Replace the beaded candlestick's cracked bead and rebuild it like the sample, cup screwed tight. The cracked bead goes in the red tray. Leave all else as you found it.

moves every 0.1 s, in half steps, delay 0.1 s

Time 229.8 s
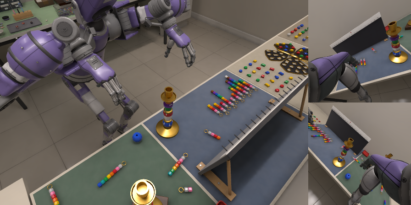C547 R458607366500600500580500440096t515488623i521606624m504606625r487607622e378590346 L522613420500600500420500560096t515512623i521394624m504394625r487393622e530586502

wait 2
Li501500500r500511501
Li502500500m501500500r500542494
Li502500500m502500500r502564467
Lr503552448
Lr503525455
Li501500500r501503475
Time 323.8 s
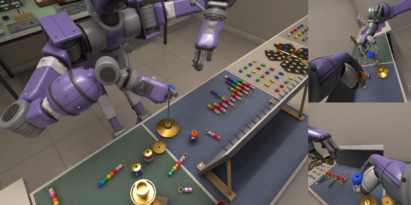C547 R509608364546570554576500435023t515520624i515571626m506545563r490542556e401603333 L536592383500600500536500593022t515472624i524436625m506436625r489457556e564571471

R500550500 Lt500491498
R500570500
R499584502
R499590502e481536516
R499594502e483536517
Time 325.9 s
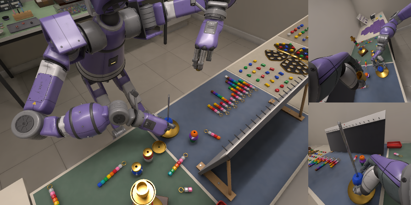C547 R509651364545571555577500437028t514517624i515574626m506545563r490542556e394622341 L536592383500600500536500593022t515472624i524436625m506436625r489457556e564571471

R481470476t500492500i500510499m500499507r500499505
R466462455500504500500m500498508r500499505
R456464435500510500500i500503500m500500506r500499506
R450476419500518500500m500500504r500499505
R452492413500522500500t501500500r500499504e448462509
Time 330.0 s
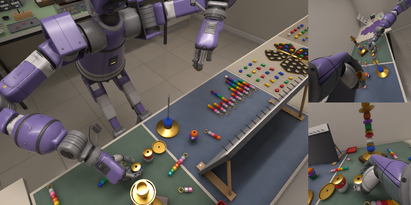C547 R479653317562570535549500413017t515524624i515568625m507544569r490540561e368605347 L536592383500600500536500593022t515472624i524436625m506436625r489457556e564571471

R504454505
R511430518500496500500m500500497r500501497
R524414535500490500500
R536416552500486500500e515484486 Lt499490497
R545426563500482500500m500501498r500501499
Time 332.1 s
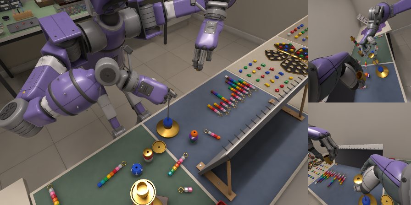C547 R509608364546571553575500434017t515524624i515568625m507545563r490543556e400601333 L536592383500600500536500593022t514472624i524436625m506436625r489457556e564571471

R500500500
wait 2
R500502500
R500506500
R500512500
R500520500
R500534500
R500550500
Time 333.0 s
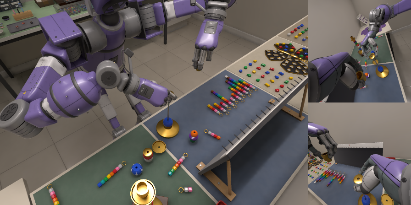C547 R509611364546571553575500434017t515524624i515568625m507545563r490543556e400603333 L536592383500600500536500593022t514472624i524436625m506436625r489457556e564571471

R500570500
R500586500e483534513
R500596500e482536514
R500594500
R500582500
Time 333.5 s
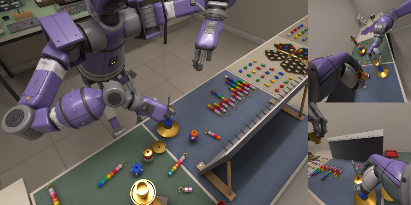C547 R509635364546571553575500434017t515524624i515568625m507545563r490543556e396613337 L536592383500600500536500593022t514472624i524436625m506436625r489457556e564571471

R500566500
R500546500
R500526500
R500512500 Lt502490498
hold
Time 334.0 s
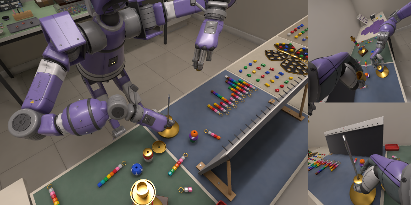C547 R509646364547571553575500434017t515524624i515568625m507545563r490543556e394619339 L536592383500600500536500593022t514472624i524436625m506436625r489457556e564571471

hold
R500500500500496500500t501508499i501492499
R500500500500492500500t500503500i500497500
Rt500499500i500501500
Rt500499500
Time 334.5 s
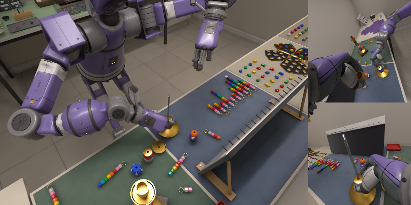C547 R509646364545571555578500437018t515523624i515569625m507545563r490543556e395618339 L536592383500600500536500593022t515472624i524436625m506436625r489457556e564571471

Rt500498500i500502500
R498498499t500498500i500502500
R491484488t500494500i500506500m500500502r500499502
R479472475t500489500i500512500m500499506r500499505
R464468451500504500500t500488500i500513500m500500506r500499505
R454474431500510500500m500500506r500499505
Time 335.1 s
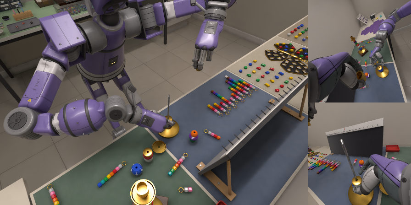C547 R507643361545571555577500437028t515517624i515576625m507544565r490542558e392615338 L536592383500600500536500593022t515472624i524436625m506436625r489457556e564571471

R450494419500516500500i500505500m500500505r500499505e443462510
R452512413500520500500m500499505r500499505
R449522410500524500500
R444526411500524500500
R440528419500522500500
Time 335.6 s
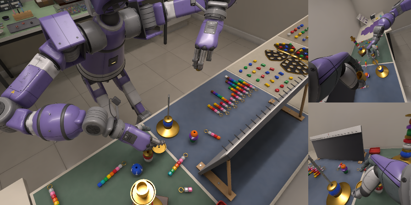C547 R493643337553571546565500424041t515508624i515585625m507543574r490541566e376606342 L536592383500600500536500593022t515472624i524436625m506436625r489457556e564571471

R434528421500520500500
R432528427500518500500
R431528435500518500500
R447524451500514500500
R460516466500510500500
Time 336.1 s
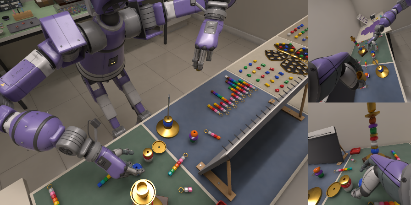C547 R476650317561570536551500414041t515508624i515585625m507543574r490541566e366601347 L536592383500600500536500593022t515472624i524436625m506436625r489457556e564571471

R480508483
hold
hold
R500500500
hold
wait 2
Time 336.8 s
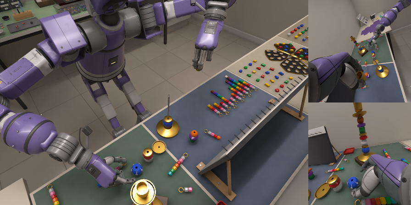C547 R473652314562570534548500413041t515508624i515585625m507543574r490541566e365600348 L536592383500600500536500593022t515472624i524436625m506436625r489457556e564571471

R514514508t500505500i500495500
R527528515
R531534515t500505500i500495500
R525530513t500504500i500495500e520518490
R514516508t500503500i500495500e512508494
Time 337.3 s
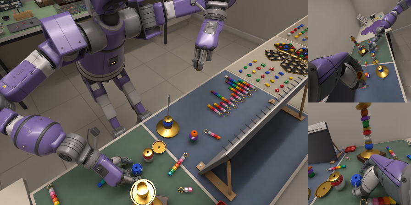C547 R478658317562570535549500413033t515514624i515580625m507543574r490541566e369605346 L536592383500600500536500593022t515472624i524436625m506436625r489457556e564571471

Rt500503500i500495500
Rt500504500i500495500
Rt500504500i500495500
Rt500504500i500495500
Rt500504500i500494500
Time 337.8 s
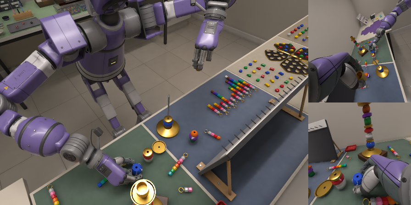C547 R479658317562570534548500413024t515519625i515572626m507543574r490541566e369605346 L536592383500600500536500593022t515472624i524436625m506436625r489457556e564571471

Rt500502500i500497500
Rt501506499i501494499m500500499r500500499
R500502500t501511498i502490497m500500497r500500497
Rt501512498i502489497
R500500500t500513498i501487497m500500497r500500497
R500496500i501488498m500500497r500500497
R500478500t501513498m500500497
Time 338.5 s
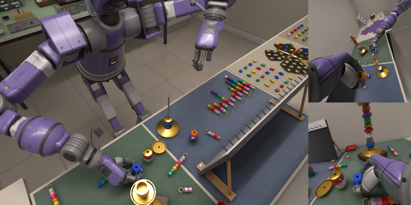C547 R479659317562570535548500413023t515520624i515571625m507543571r490541562e369605346 L536592383500600500536500593022t515472624i524436625m506436625r489457556e564571471

R506456499m500500497r500500497
R528436493499504502500
R551428488499508502500m500500497r500501497
R575436483497512500500 Lt500490497
R591448480496516499500m500500497r500501498
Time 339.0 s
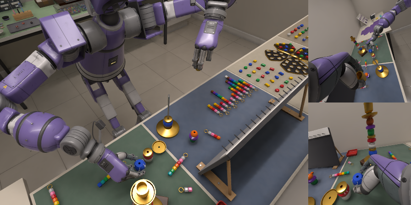C547 R486645316563571532545500411022t515520624i515571625m507543566r490541558e375606343 L536592383500600500536500593022t515472624i524436625m506436625r489457556e564571471

R598456478496518499500
R597460477497516500500m500501498r500501498e598522468
R598468478497518500500e603518474
R598480475496518499500e607520482
R595496466496520499500e609520491
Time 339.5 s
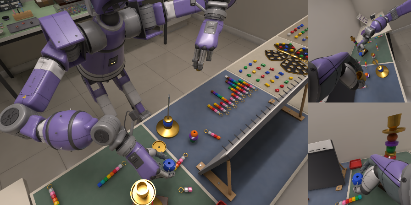C547 R512635310567572520531498405023t515520624i515571626m507544563r490543556e401612335 L536592383500600500536500593022t514472624i524436625m506436625r489457556e564571471

R592508453496520499500e606516498
R576516437496520499500e596510504
R564524423496518499500e588506508
R556528414496518499500e586500511
R554530413496518499500e591494518
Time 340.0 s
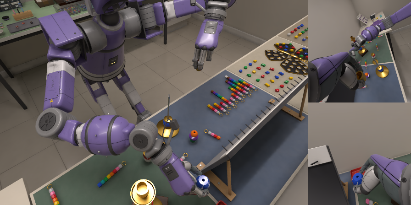C547 R532637295569572507516495401023t515520624i515571626m507544563r490543556e422614336 L536592383500600500536500593022t514472624i524436625m506436625r489457556e564571471

R550532418496518499500e597490524
R546536424496516499500e601484532
R528544449496512499500
R511544476
R500532490
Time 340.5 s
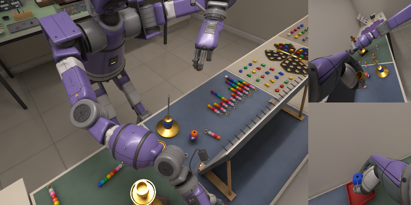C547 R545647275570572496502492400023t515520624i515571626m507544563r490543556e448612343 L536592383500600500536500593022t514472624i524436625m506436625r489457556e564571471

hold
R500504500
R500502500
hold
hold
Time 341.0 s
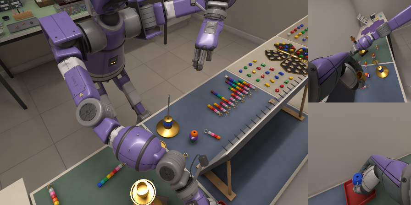C547 R545650275570571495501491400023t515520624i515571626m507544563r490543556e449613344 L536592383500600500536500593022t514472624i524436625m506436625r489457556e564571471

hold
R499518502
R498536503
R498540503 Lt502491498
R499526502
R500514500
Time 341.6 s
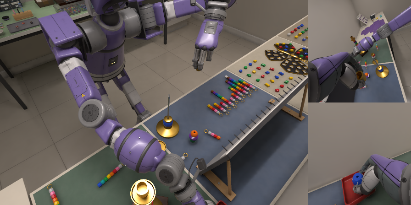C547 R545656275570571495501491400023t515520624i515571626m507544563r490543556e450615346 L536592383500600500536500593022t515472624i524436625m506436625r489457556e564571471

hold
hold
hold
R499500502502504501500t502509498i501491498
R500500500502506501500t500503500i500497500
R500500500500506500500t500499500i500501500
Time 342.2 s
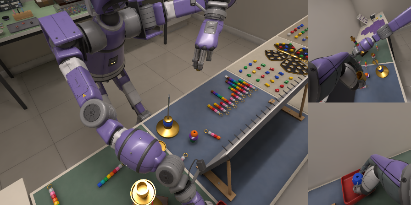C547 R545657275570572494500492400023t515520624i515571625m507544563r490543556e451615346 L536592383500600500536500593022t515472624i524436625m506436625r489457556e564571471

R501498498
R501498498t500498500i500502500
R502492497t500498500i500502500
R501474498t500495500i500507500m500500502r500499502
R499456502500498500500t500494500i500509500m500499506r500499505
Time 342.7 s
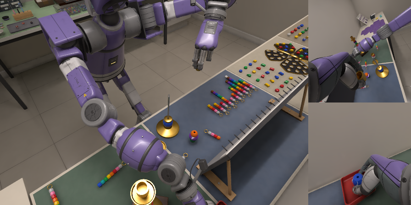C547 R545656275569572493498492400027t515517625i515573626m507544563r490543556e451615346 L536592383500600500536500593022t515472624i524436625m506436625r489457556e564571471

R487444515500494500500i500507500m500500506r500499506
R472444534502488501500t500498500m500500506r500499506e423498463
R453468557502482501500m500500505r500499505e398510463
R440494575502474501500m500500504r500499504e384520472 Lt500490498
R434510583504472501500e387520481
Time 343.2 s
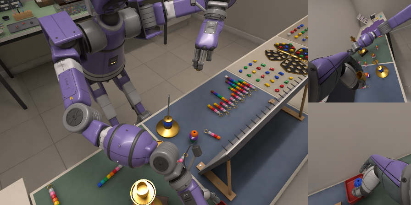C547 R540644281569572498505492400036t515512625i515582626m507544571r490541563e436615339 L536592383500600500536500593022t515472624i524436625m506436625r489457556e564571471

R434510586504470501500e394512489
R433510587504470501500m500500501r500500501e398504494
R433508585504470501500e402496498
R434502583504468501500e408484500
R435496581506466502500
